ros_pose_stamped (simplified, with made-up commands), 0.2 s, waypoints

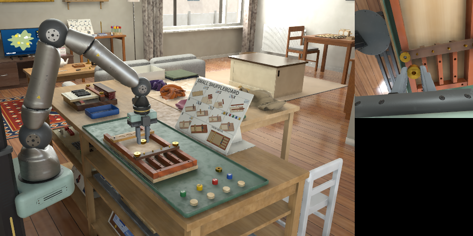R 362 -239 133, 0 0 -100, 92 -38 0, 25. Base. Camera -558 -1156 693, 73 59 -34, 63 -78 0
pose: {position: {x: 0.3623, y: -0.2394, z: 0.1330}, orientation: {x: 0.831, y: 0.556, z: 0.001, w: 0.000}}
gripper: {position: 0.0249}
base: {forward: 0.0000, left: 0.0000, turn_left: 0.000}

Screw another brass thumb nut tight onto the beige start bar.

pose: {position: {x: 0.3725, y: -0.1958, z: 0.1332}, orientation: {x: 0.694, y: 0.720, z: 0.001, w: 0.000}}
gripper: {position: 0.0149}
